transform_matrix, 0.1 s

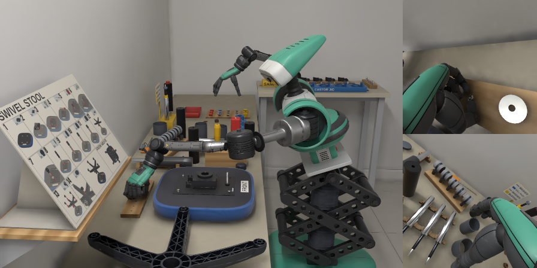R 425 -265 284, 0 0 -100, 100 0 0, 96, tips 15 -12 123, 21 106 124, 4 106 125, -13 107 122, -28 104 102. L 745 353 12, 0 0 -100, -71 -71 0, 8, tips 18 -30 107, 18 -63 108, 6 -43 74, -10 -40 66, -22 -39 59. Base. Camera 334 1804 777, 10 -94 -32, -99 -10 -2
right matrix: 0.000 1.000 0.000 0.425 1.000 0.000 0.000 -0.265 0.000 0.000 -1.000 0.284; gripper: 0.096; thumb: 0.015 -0.012 0.123; index: 0.021 0.106 0.124; middle: 0.004 0.106 0.125; ring: -0.013 0.107 0.122; little: -0.028 0.104 0.102
left matrix: 0.706 -0.708 -0.001 0.745 -0.708 -0.706 -0.002 0.353 0.000 0.002 -1.000 0.012; gripper: 0.008; thumb: 0.018 -0.030 0.107; index: 0.018 -0.063 0.108; middle: 0.006 -0.043 0.074; ring: -0.010 -0.040 0.066; little: -0.022 -0.039 0.059
base: 0.000 0.000 0.000

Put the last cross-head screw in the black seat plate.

right matrix: 0.000 1.000 0.000 0.426 1.000 0.000 0.001 -0.265 0.001 0.000 -1.000 0.284
left matrix: 0.705 -0.709 -0.005 0.744 -0.709 -0.705 -0.002 0.352 -0.002 0.005 -1.000 0.012; gripper: 0.009; thumb: 0.018 -0.030 0.106; index: 0.018 -0.064 0.108; little: -0.021 -0.039 0.059
